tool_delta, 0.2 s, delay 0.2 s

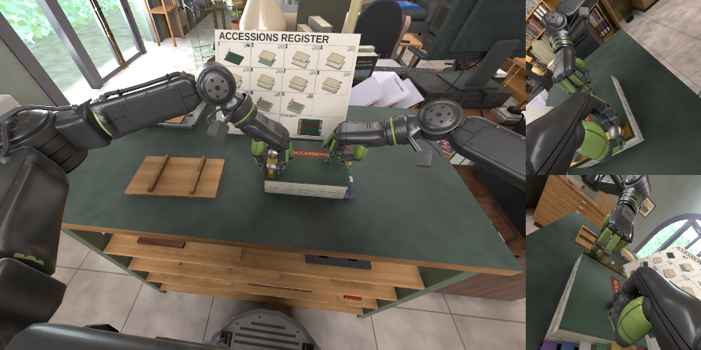R 171 377 380, -34 93 11, -89 -36 30, 0, tips 21 44 80, 17 50 125, 6 44 75, -10 40 66, -20 34 61. L 20 367 346, 0 100 0, -100 0 4, 15, tips 17 -32 124, 23 -61 125, 5 -63 125, -10 -43 56, -22 -42 51. Base. Head 7 49. Camera 446, 0 75 66, 100 0 0

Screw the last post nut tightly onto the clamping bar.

R501495509502501500500t500500500i500497500m500499499r500500500l500500500 L500499499500500482505t500504500i500497500m499497500r500501500l500500500 B500500500
